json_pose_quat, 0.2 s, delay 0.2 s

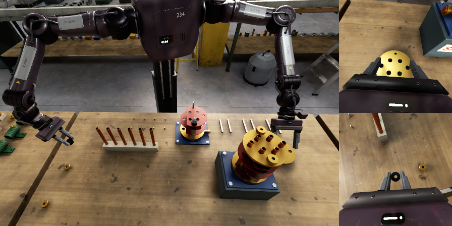R 296 -595 77, 26 42 -87, 86 -51 1, 25. L 635 361 67, 66 -26 -71, -36 -93 0, 82. Base. Camera 855 -225 736, -65 16 -75, 29 96 -4
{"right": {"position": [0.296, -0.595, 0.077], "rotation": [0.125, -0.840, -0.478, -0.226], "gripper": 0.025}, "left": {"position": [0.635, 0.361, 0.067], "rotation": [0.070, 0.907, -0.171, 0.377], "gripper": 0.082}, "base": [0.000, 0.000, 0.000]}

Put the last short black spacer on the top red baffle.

{"right": {"position": [0.302, -0.524, 0.155], "rotation": [0.142, -0.811, -0.523, -0.220], "gripper": 0.000}}
